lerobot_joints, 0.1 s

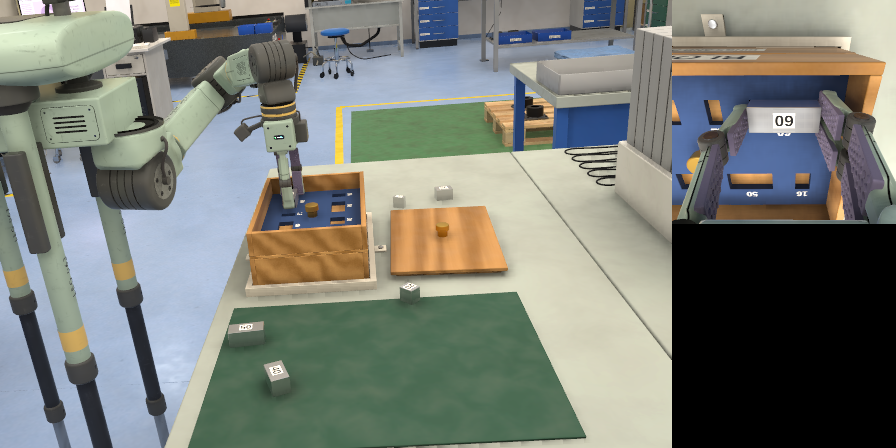R joints -77 105 57 136 57 100 114, 504 18 943, 2 0 -100, 0 100 0, 60. Torso joints 577. Base. Camera 654 -1160 1357, -5 92 -38, 100 3 -8
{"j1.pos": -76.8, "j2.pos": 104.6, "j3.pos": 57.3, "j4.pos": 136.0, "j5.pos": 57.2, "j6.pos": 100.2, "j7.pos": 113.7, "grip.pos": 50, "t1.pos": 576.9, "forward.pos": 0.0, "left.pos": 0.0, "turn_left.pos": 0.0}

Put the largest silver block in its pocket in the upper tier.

{"j1.pos": -76.8, "j2.pos": 104.6, "j3.pos": 57.3, "j4.pos": 136.0, "j5.pos": 57.2, "j6.pos": 100.2, "j7.pos": 113.7, "grip.pos": 58, "t1.pos": 577.0, "forward.pos": 0.1, "left.pos": 0.0, "turn_left.pos": 0.0}
